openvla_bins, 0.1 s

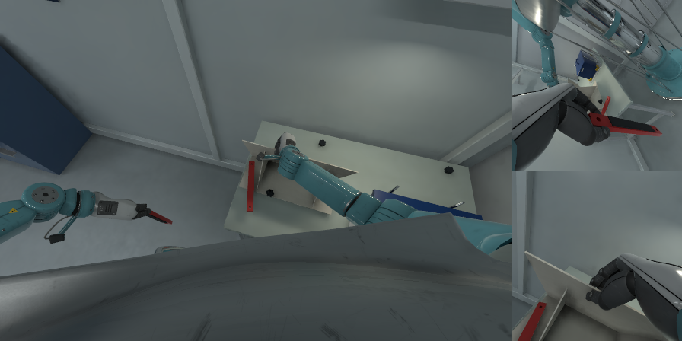R 81 -74 814, -23 21 95, 36 -89 29, 0, tips 17 39 124, 23 50 124, 5 53 124. L -339 114 653, 6 11 99, -99 -9 7, 13, tips 16 -27 124, 16 -64 125, 7 -45 62. Base. Head -8 62. Camera 1672, 0 -47 -88

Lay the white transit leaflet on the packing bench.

128 129 129 128 128 128 0 128 128 128 128 128 128 128 128 128 128 128 128 128 128 128 0 128 128 128 128 128 128 128 128 128 128 128 128 128 128
